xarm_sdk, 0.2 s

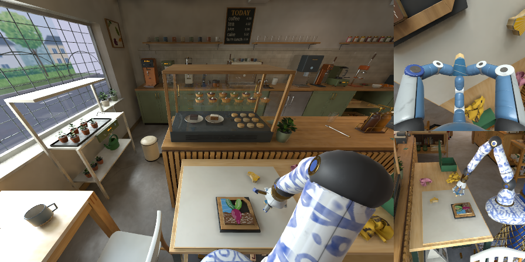R 418 -246 888, 27 -19 -94, 55 -78 31, 20, tips 0 -20 133, 18 11 133, -10 6 132. Base. Camera 30 150 1581, 85 -1 -52, -1 -100 0
arm.set_servo_cartesian([417.6, -245.9, 888.2, 161.8, -6.0, 37.0])
arm.set_gripper_position(117)
arm.move_thumb(0.0, -20.4, 133.1)
arm.move_index(17.8, 11.3, 132.8)
arm.move_middle(-10.3, 6.1, 132.3)
base.move(0.0, 0.0, 0.0)

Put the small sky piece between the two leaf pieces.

arm.set_servo_cartesian([423.8, -224.9, 888.0, 161.0, -2.5, 50.8])
arm.set_gripper_position(30)
arm.move_thumb(0.0, -10.9, 127.0)
arm.move_index(5.3, 2.8, 124.2)
arm.move_middle(-0.3, 0.2, 124.8)
base.move(0.1, -0.1, 0.0)
